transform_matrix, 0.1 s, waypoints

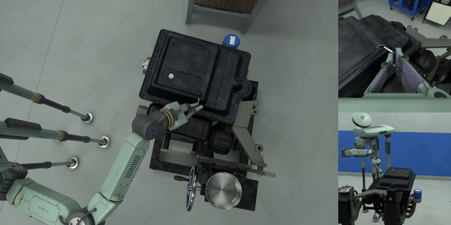R 395 729 1024, 10 80 -60, 99 -12 0, 4. Camera 476 552 1885, -14 9 -99, 56 83 0
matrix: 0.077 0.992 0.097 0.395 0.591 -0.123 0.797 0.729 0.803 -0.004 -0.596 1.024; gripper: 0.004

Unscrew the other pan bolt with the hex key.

matrix: -0.013 1.000 -0.024 0.395 0.598 0.027 0.801 0.731 0.801 -0.004 -0.598 1.022; gripper: 0.000
